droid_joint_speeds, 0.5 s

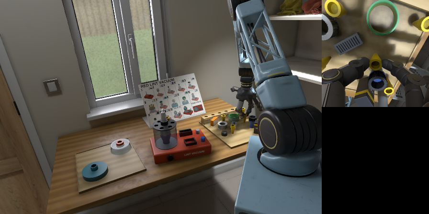R joints 58 40 -20 106 23 37 28, 248 -621 80, 1 -1 -100, -50 -86 0, 21, tips 0 -23 176, 30 114 165, 0 21 178, -30 112 167. Torso joints 506. Base. Camera 119 649 699, 44 -80 -40, -89 -44 -10

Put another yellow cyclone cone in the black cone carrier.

[-0.36, -0.30, -0.10, 0.26, -0.10, 0.04, 0.27, 0.96, 0.000, 0.000, 0.000, 0.000, -0.024, 0.013, 0.000, 0.000, 0.000, 0.000, -0.013, 0.007, 0.000, 0.000, 0.000, 0.000]
